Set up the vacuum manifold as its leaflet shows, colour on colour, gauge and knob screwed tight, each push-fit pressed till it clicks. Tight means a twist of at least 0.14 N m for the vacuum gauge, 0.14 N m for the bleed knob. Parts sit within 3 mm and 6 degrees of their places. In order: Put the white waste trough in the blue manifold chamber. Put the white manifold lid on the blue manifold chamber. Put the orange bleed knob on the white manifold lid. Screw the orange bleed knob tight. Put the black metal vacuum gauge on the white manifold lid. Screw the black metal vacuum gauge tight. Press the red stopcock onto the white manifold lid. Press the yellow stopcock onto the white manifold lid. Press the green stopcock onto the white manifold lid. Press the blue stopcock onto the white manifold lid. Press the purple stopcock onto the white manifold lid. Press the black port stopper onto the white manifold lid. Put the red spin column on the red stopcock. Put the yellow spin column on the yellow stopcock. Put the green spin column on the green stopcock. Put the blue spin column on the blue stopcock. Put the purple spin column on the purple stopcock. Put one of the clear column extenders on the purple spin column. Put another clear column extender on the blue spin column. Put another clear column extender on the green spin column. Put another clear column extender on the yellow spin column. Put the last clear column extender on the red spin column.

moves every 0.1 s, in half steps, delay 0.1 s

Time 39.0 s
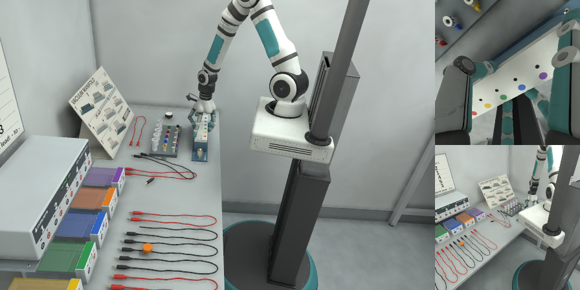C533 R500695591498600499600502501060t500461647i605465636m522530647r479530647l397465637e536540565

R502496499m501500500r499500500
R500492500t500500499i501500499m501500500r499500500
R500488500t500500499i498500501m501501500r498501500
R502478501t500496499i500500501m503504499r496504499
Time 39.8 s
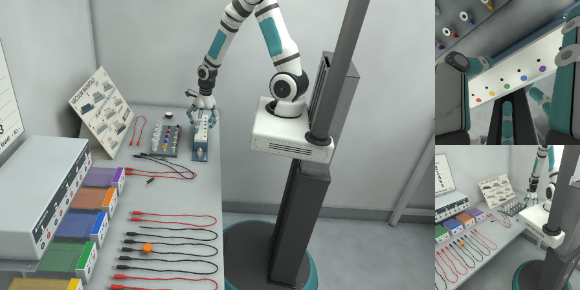C533 R499687586498600499598502517080t500452646i608465633m528539646r472538647l392464633e540535559

R487484427500434500500l496499496
R492492452500456500500i504499496
R498496485
R502498501l499500499
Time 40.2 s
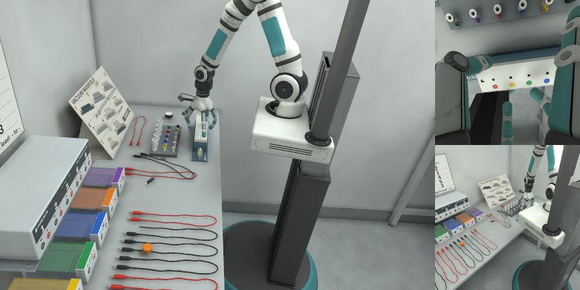C533 R497685576499600499588502548081t500451646i609465633m528539646r472539647l388463630e541533553

Ri502499498
hold
hold
Rt500498501i501499499m501501501r499502501l501500501
Rt500488503i496501503m507510503r493510502l507502506
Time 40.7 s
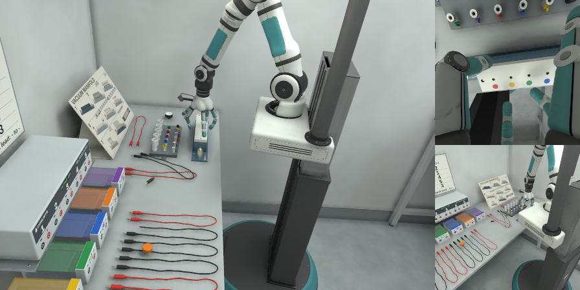C533 R497685576499600499588502548081t500451646i609465633m528539646r472539647l388463629e541533553

Rt500474504i486504509m516521503r484522503l517505513
Rt500468501i480507512m521529500r479529500l523508515
Rt500473497i483506508m518524497r482524497l521507512
Rt500483496i491503503
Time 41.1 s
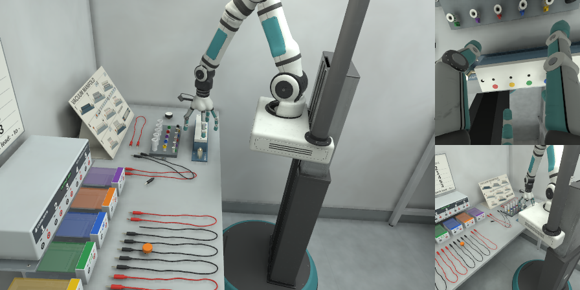C533 R497685576499600499588502548140t500422650i591470646m546563650r454563650l405469642e541533553

Rm504506498
hold
hold
Rr500501500
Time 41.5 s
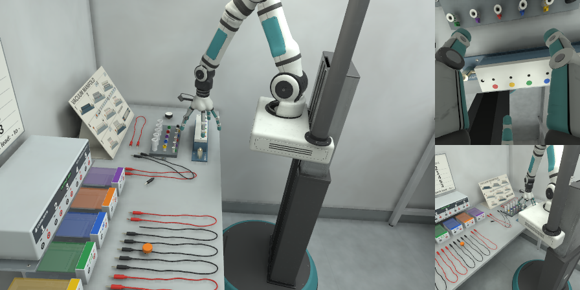C533 R497685576499600499588502547158t500410646i585472647m553573647r447572647l414472646e541533553

R502500494500498500500t500506500i497501500m498497500r502497500l504501500
R499500481500492500500t500510500i494502500m496494500r505494500l507502500
R495502463500478500500t500512500i491503500m494492500r506492500l510503500
R490502445500456500500t500510500i490503500m494492500r506492500l510503500
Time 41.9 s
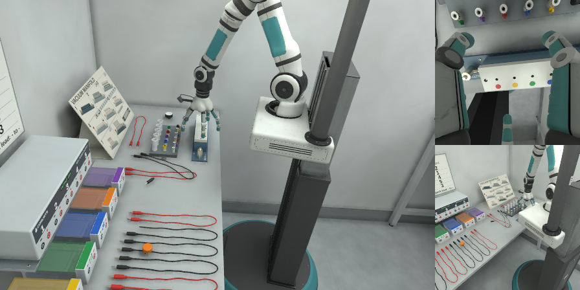C533 R496685572499600499584502554147t500420647i579474647m549567647r452566647l422474647e540533551

R486504429500436500500t500507500i490503500m494492500r506492500l510504500
R484504420499426502500t500505500i490503500m494492500r506491500l510504500
R485506418499424502500t500504500i490504500m494491500r507491500l511504500
R486506416498424499500t500505500i490504500m494491500r507491500l511503500
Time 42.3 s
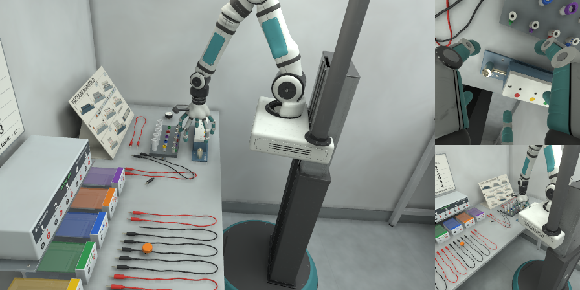C533 R492687555499600499545501590125t500428647i567478647m541557647r459556647l434479647e537533544

R486506416498424499500t500506500i490504500m494491500r507491500l511503500
R485504418500424500500t500507500i489503500m493491500r507491500l511503500
R485504418500424500500t500508500i489503500m493491500r507490500l511504500
R483506418498424499500t500508500i489503500m493491500r507490500l511504500
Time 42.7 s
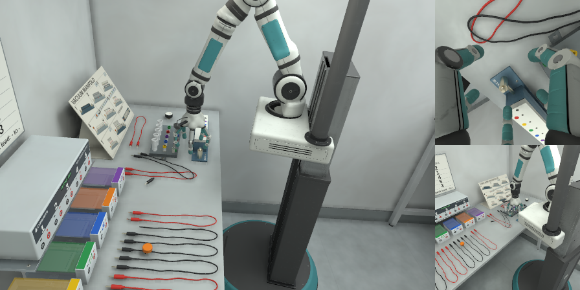C533 R489688536501600500487500599102t500436647i554482647m534546647r467545647l447483647e534534535

R483506418498424501500t500509500i489504500m493491500r507490500l511504500
R485506418498424501500t500508500i489504500m493491500r507490500l511504500
R485504418500424500500t500509500i489504500m493490500r506491500l510503500
R487504419500424500500t500510500i494502500m497495500r503496500l505501500
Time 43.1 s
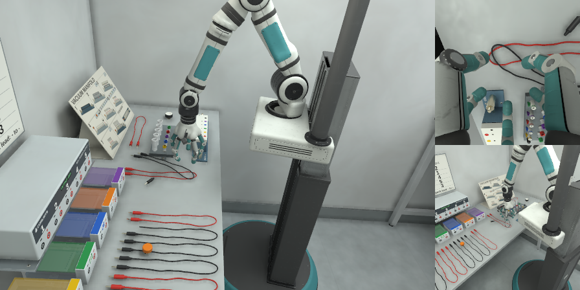C533 R485690517501600500434500575077t500447647i542487647m526536647r475534647l460487647e530536525

R485504418498424501500t500511500i495502500m497495500r502497500l504501500
R485504418498424501500t500511500
R485506418498424499500t500502499i494502499m496495499r504495499l505502499
R485506418498424499500t500508497i486504495m491488495r508488495l514505495
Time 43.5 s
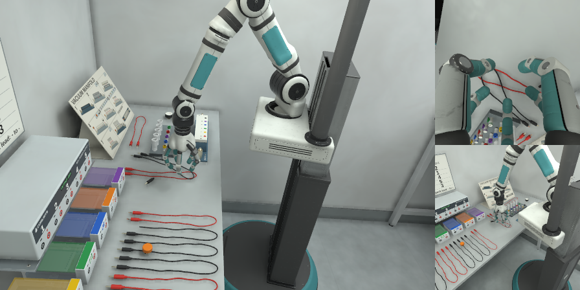C533 R482691501501600500406501533063t500458647i537488647m523531647r477531647l463488647e529539518

R485504418500424500500t500503500i500499500m500500499r500500499l500501500
R484504420499424502500t500504500i497501499m498497499r502498499l503501499
R484504420498424501500t500500501i507498502m504506502r496506502l493497502
R485504418498424499500r497504502
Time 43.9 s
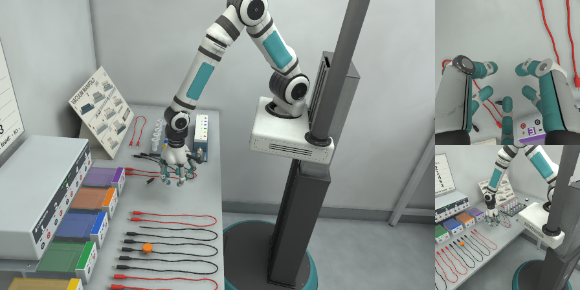C533 R477693481500600501405501468053t500462646i532490646m520527645r481527645l468490645e526544506

R485504418498424499500
R485506418498424501500
R485506418498424501500
R485504418500422500500
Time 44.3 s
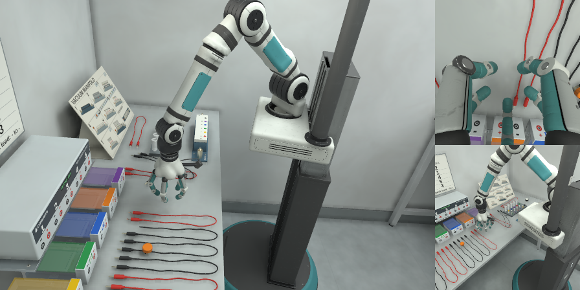C533 R474694462500600500438500421059t500462646i536488646m522530646r478530647l464488646e524550497

R485504418500422500500
R485504418498424501500
R484504420498424501500
R484506420500424500500
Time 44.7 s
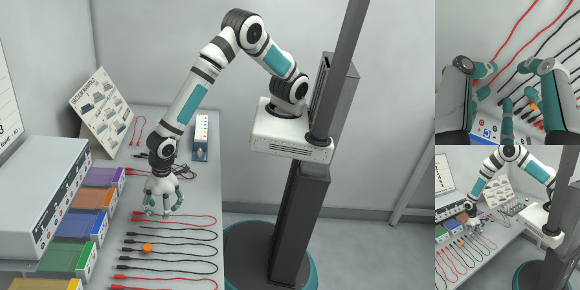C533 R470696446500600500485500401059t500462646i536488646m522530646r478531647l464488646e523556490

R485508418500424500500
R485508418498422501500
R486510423498426501500
R488514429500432500500
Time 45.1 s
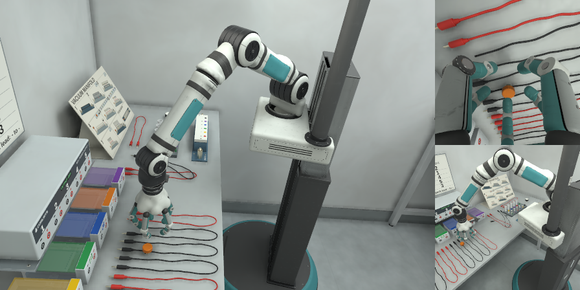C533 R466698425500600500549500413059t500462646i536488646m522530646r478531647l464488646e522568479

R490516445500448500500
R495518467498472501500
R500514487
hold
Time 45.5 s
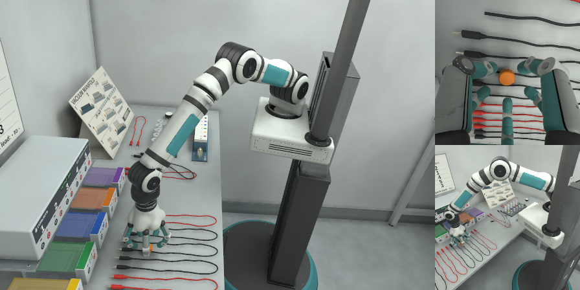C533 R464702417500600500569500428059t500462646i536488646m522530646r478531647l464488646e521576475

R502500501
R502498501500500500500
hold
hold
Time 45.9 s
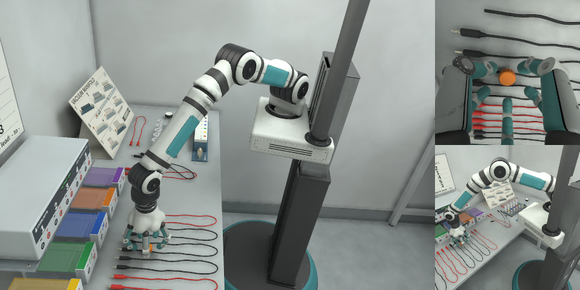C533 R464703417500600500569500428059t500462646i536488646m522530646r478531647l464488646e521577474

hold
hold
R503496505
hold
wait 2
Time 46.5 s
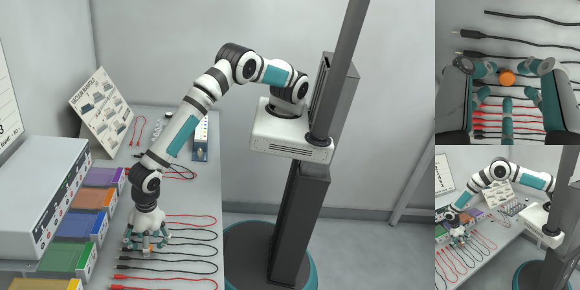C533 R464702417500600500569500428059t500462646i536488646m522530646r478531647l464488646e521576475

R502510501t500502500i497501500m499498500r502497500l502501500
R499522502t500506500i494502500m496495500r504494500l505502500
R499524502t500509500i491503500m494492500r506492500l509503500
R501518502t500511500i489503500m493491500r507491500l510504500
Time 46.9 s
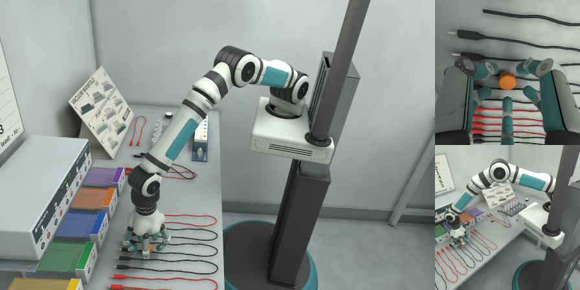C533 R464706417500600500569500428049t500467646i531490647m519526646r481526647l468490646e520579474

R504510501t500511500i489504500m493491500r507490500l510504500
R502500501t500511500i489503500m494491500r506491499l511504500
Rt500504500i495502500m497496500r503495499l504501500
Rt500504500i495501500m497496500r503497500l505501500
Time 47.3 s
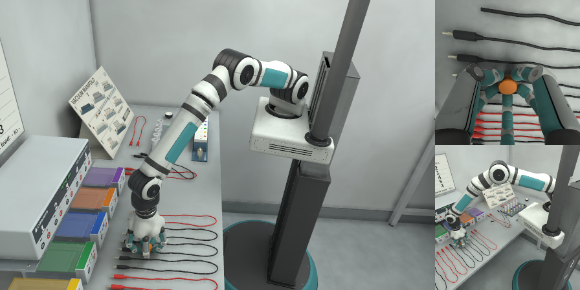C533 R464708417500600500569500428027t500478647i521493647m513518647r487517647l479493647e519580474

Rt500502499i496501498m498496498r503497498l503501499
R501494502t500508496i489504494m494491494r507491494l510503495
R503486503t500512494i483506490m490486490r511485490l516505491
R504474507t500513493i481506489m489485490r512485489l517506490
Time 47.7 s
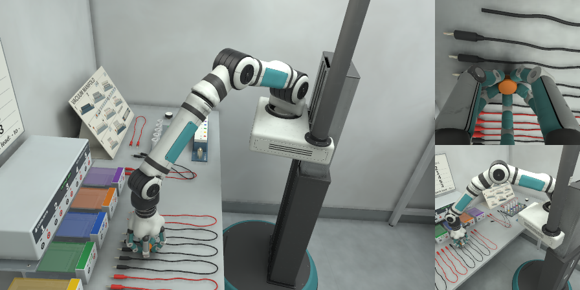C533 R464707417500600500569500428025t500479646i519493647m512516646r488516646l480494646e520579474

R510470528500498500500i482506490
R517472555500496500500
R522476580500496500500r511485490
R527480598500494500500
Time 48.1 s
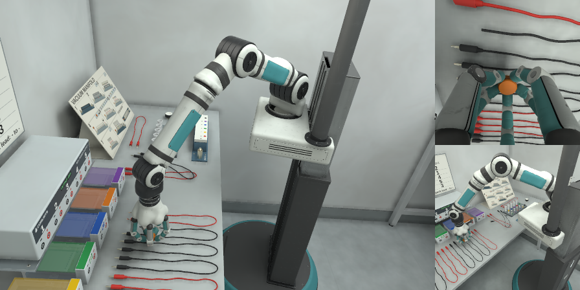C533 R467701428500600500571500429024t500480646i519493647m512516646r488516646l481494646e521568480

R532484610500492500500
R534484617500490500500
R534486621500492500500
R534486623502492499500
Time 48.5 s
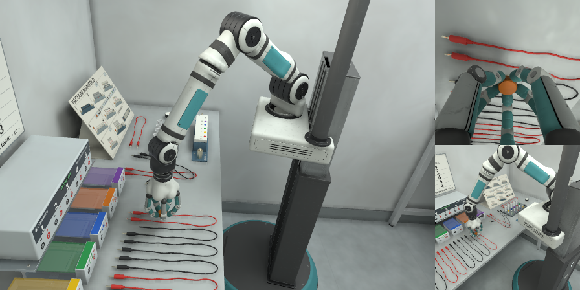C533 R474698453500600499575500434024t500480646i519493647m511516646r488516646l481494646e523555492

R534486621502492499500
R534486621502492501500
R534486621500492500500
R534486621500490500500
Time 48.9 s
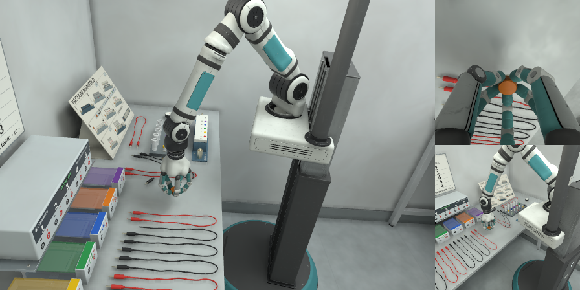C533 R481696480500600499579500439024t500480646i519493647m511516646r488516646l481494646e526545505

R532486621502490501500
R532486621502492499500
R534486621502492499500
R534486621502492501500
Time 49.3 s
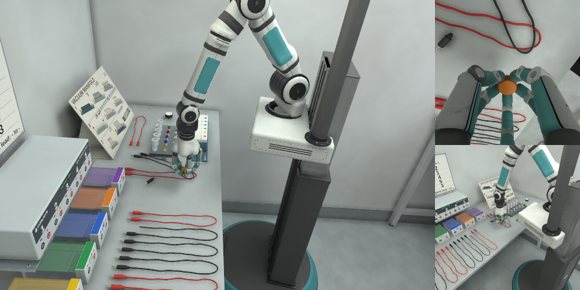C533 R488693506500600499583500444024t500480646i519493647m511516646r488516646l481494646e529538519

R534486621502492501500
R533486619500492500500i482507490m491485491l515505492
R530488614500492500500
R529490605502492501500
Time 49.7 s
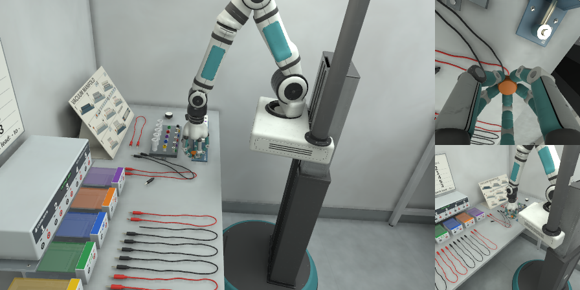C533 R495690532500600499586499449024t500480646i519494647m512516646r488516646l481494646e534534533

R523494589502494499500
R518500570502494499500
R511508547
R507512525
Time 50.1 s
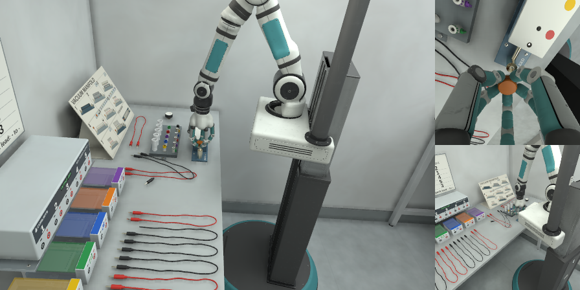C533 R499691547500600499588500453024t500480646i519494647m512516646r488516646l481494646e536533541

R503508511
hold
hold
hold
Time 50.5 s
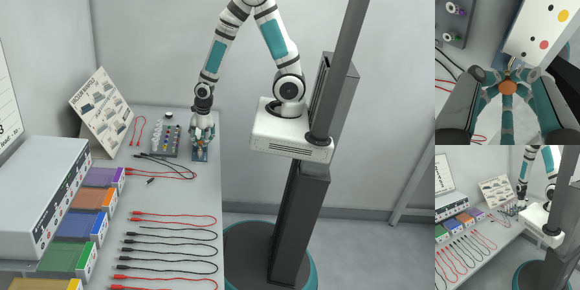C533 R499692549500600500588500453024t500480646i519494647m512516646r488516646l481494646e535534542

hold
hold
R500500500
hold
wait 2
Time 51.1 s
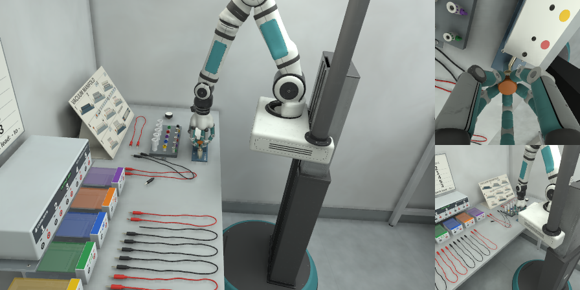C533 R499692549500600500588500453024t500480646i519494647m512516646r488516646l481494646e534534542

R504500499
R506504500498500501500
R506506502
R503506503
R502506501
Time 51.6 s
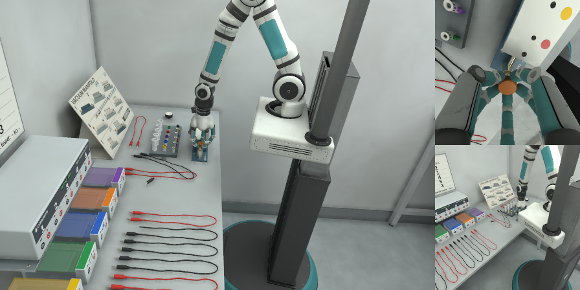C533 R499693549500600499588500453024t500480646i519494647m512516646r488516646l481494646e533535542

R502506501500508500500
R502504499500542500500
R502502499500580500500
R504500499500598500500
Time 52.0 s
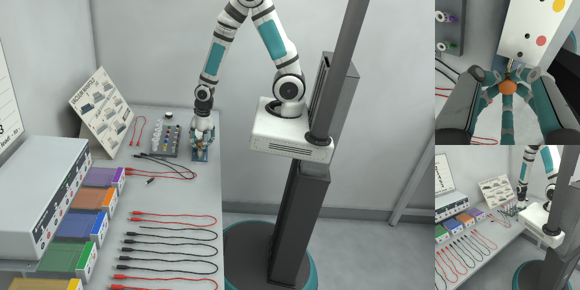C533 R499695549500600499570500428024t500480646i519493647m512516646r488516646l481494646e532536542

R502500499500602500500
R502498501500478500500i482508489m490486491r510486491l515504492
hold
hold
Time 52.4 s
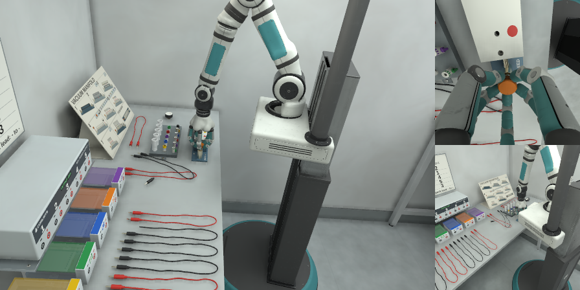C533 R499694549500600500560500420024t500480646i519494646m511516646r488516646l481494646e532536542

hold
hold
R502498501500544500500
R502498499500588500500
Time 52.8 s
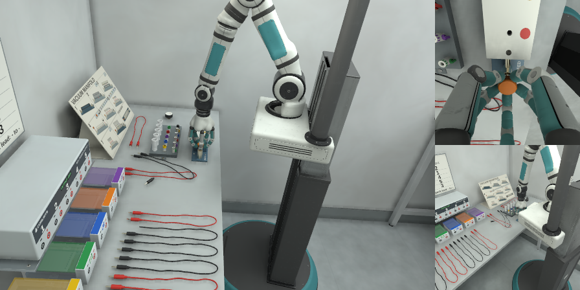C533 R499694549500600500552500415024t500480646i519494646m511516646r488516646l481494646e532536542

R502498499499600502500
R502498501499598502500
R502498499498600499500
R501498498498600499500
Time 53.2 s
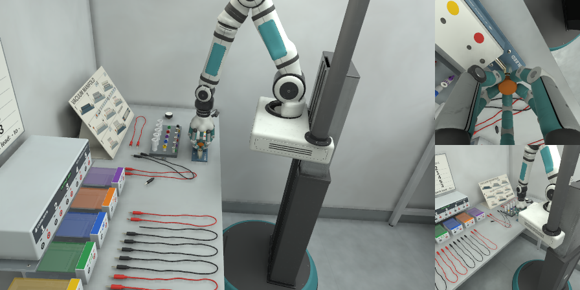C533 R499695549499600500479500402024t500480646i519494646m511516646r488516646l481494646e532536542

R500498500500598500500
R500498500500598500500
R500498500500600500500
R500498500500600500500
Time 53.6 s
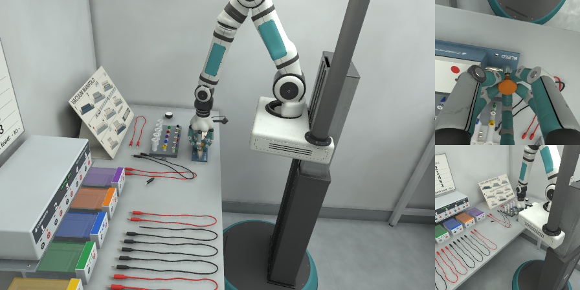C533 R499695549500600501418500443024t500480646i519494646m511516646r488516646l481494646e532536542

R500498500499602502500
R500498500499604502500t500513493m492486491r512486490l515506491
R500498500500604500500
R500498500500602500500
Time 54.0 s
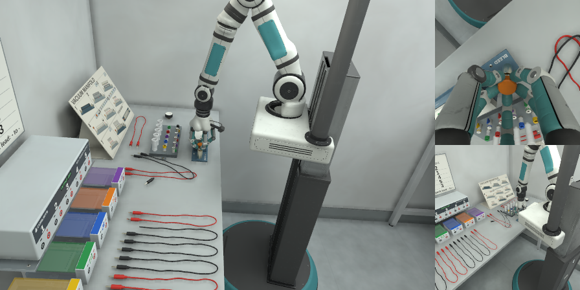C533 R499695549500600501401500517024t500480646i519494646m512516646r488516646l481494646e532536542

R500498500499604502500
R500498500499604502500
R500498500500604500500
R500498500500606500500
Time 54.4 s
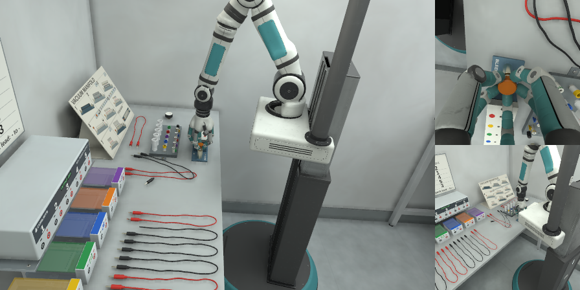C533 R499695549501600500442500582024t500480646i519494646m512516646r488516646l481494646e532536542

R500498500500606500500
R501498502499608502500
R501498502499608502500
R502498501500608500500
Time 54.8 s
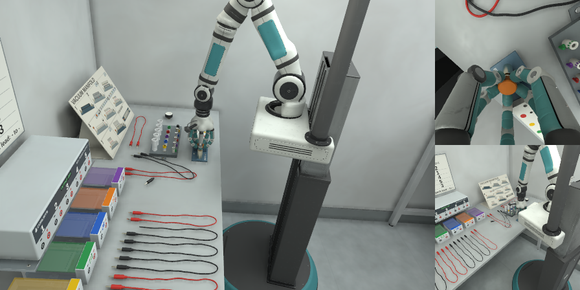C533 R499695549500600500520500598024t500480646i519494646m512516646r488516646l481495646e532536542

R502498501500608500500m490485491r511485490l515504492
R502498501500608500500
R502498501500608500500
R502498501500608500500
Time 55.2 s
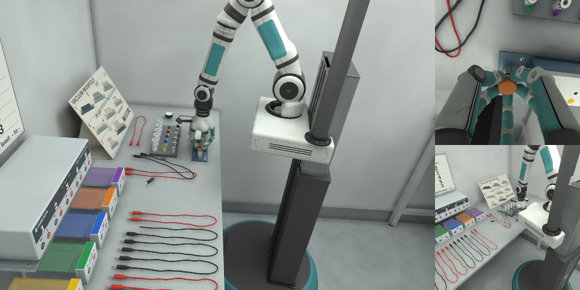C533 R499695549500600500579500561024t500480646i519494646m512517646r488516646l481494646e532536542

R502498501500602500500
R502498501500568500500
R502498501499526502500
hold
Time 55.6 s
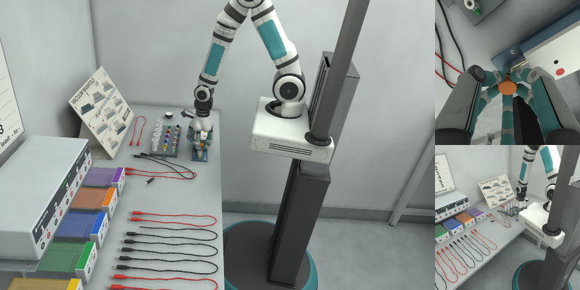C533 R499695549500600500600500504024t500480646i519494646m512517646r488516646l481494646e532536542

R502498501500500500500
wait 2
Rt500510494i485507491m492487492r509487491l513503493
Rt500504498i494503497m496495497r504494497l506501497
Rt500499500i500500501m500500501r500501500l499500500
R502500501500494500500i501500500m500501500
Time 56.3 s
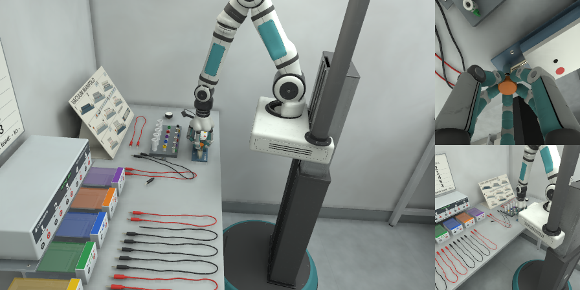C533 R499695549500600500600500504025t500479646i520494647m512517646r488517647l480494646e532536542

R502500501500458500500r500501500
R502500501500420500500t500499500i501500499m501500499l499500500
R502500501500402500500t500498500i502499500m502501500r499502500l498499500
R502500501499398502500t500496500i503498500m503502500r498503500l496499500
